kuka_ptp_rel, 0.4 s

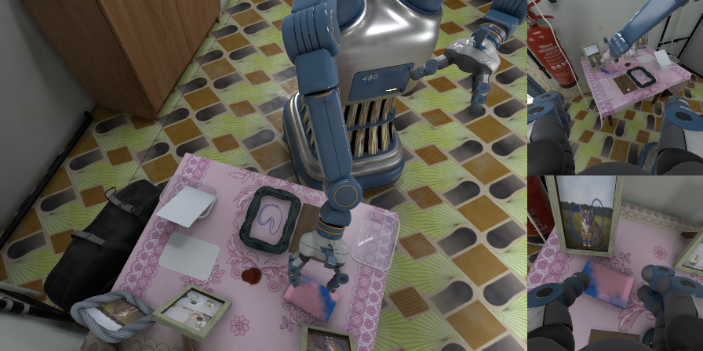R joints 16 71 3 65 68 -28 7, 714 -347 113, 62 -37 -69, -39 -91 14, 60, tips 0 -42 116, 15 40 117, -15 40 117. L joints -16 25 -15 142 -57 -44 96, 420 7 327, 52 -73 -44, -81 -59 2, 115, tips 0 72 116, 15 -71 117, -15 -71 117. Torso joints 7. Camera 871 -448 909, -49 4 -87, 18 98 -6

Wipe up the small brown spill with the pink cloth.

R: PTP_REL {A1 0.47, A2 6.16, A3 -0.14, A4 -8.81, A5 2.43, A6 1.03, A7 -3.82}
R: GRIP(59.8)
L: PTP_REL {A1 0.04, A2 -0.01, A3 -0.01, A4 0.01, A5 -0.05, A6 -0.03, A7 0.01}
